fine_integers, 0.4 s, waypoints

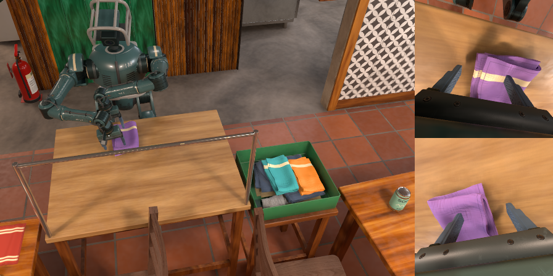R 470 -64 833, -12 14 -98, 0 -99 -14, 88. L 340 -61 835, 13 16 -98, 1 99 16, 88. Base. Camera 1945 79 2242, -70 16 -69, 21 98 1
47022,-6353,83349,-29906,-80,1866,8797,33979,-6121,83484,314,30005,2457,8768,0,0,0

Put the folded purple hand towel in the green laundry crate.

46963,-6588,83385,-29993,-87,1852,8797,33971,-6362,83494,288,30026,2258,8768,1,-2,0
